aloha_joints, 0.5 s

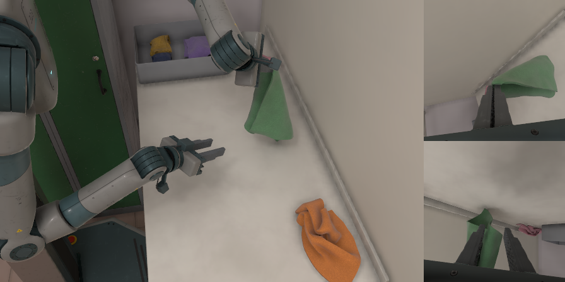R joints -18 3 -10 126 20 -49 -23, 495 -90 141, 78 41 -47, -47 88 0, 40. L joints 83 -3 -97 88 43 -115 50, 671 -29 345, 60 48 -64, -32 -59 -74, 3. Torso joints 937. Base. Camera 258 -855 1029, 20 65 -73, 95 -30 -1
[1.451, -0.056, -1.698, 1.541, 0.751, -2.004, 0.865, 0.02, -0.323, 0.048, -0.172, 2.200, 0.357, -0.849, -0.403, 0.31, 0.937, 0.000, 0.000, 0.000]

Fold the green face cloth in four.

[1.538, -0.120, -1.799, 1.418, 0.943, -1.954, 0.727, 0.00, -0.323, 0.049, -0.173, 2.196, 0.359, -0.846, -0.404, 0.31, 0.939, 0.000, 0.000, 0.000]
